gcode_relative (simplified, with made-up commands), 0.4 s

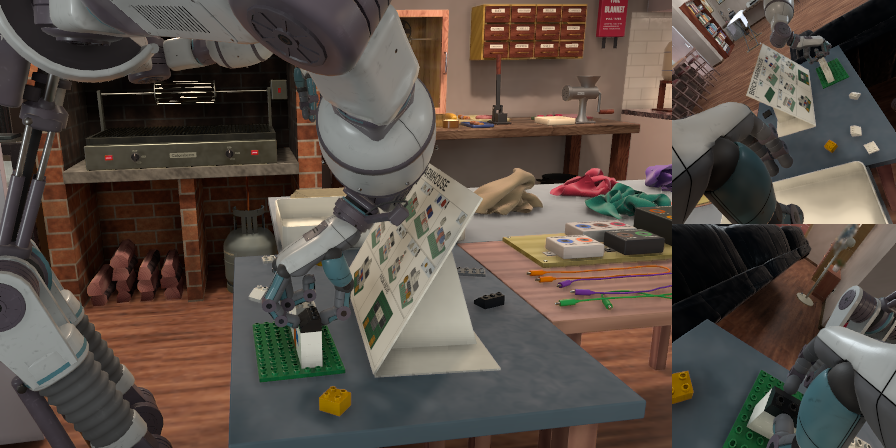R 300 -356 844, -3 -2 -100, -97 25 2, 15, tips 25 33 133, 27 81 135, 9 56 79. L 581 296 1107, 0 0 -100, -1 100 0, 46, tips 21 -25 153, 33 -91 155, 9 -91 154. Base. Camera -4 -1130 1224, 40 88 -26, 91 -42 -2

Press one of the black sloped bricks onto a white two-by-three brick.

T1 G91 G1 X0.4 Y0.1 Z3.2 A0.0 B0.0 C0.0 S27.9
T1 M100 (thumb) -0.5 -10.3 3.0
T1 M100 (index) -1.6 11.1 1.3
T1 M100 (middle) 0.0 -1.6 6.1
T2 G91 G1 X0.0 Y0.0 Z0.0 A0.0 B0.0 C0.0 S46.1
